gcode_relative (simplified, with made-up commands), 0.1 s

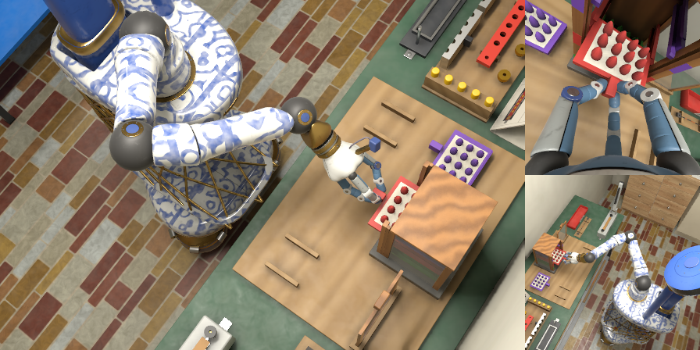R 663 8 966, 76 -2 -65, -2 -100 0, 13, tips 0 -17 149, 10 9 148, -9 9 148. Base. Camera 855 -412 2305, -29 22 -93, 80 58 -11

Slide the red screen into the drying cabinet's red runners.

G91 G1 X16.1 Y-1.0 Z0.2 A0.0 B0.0 C0.0 S0.3
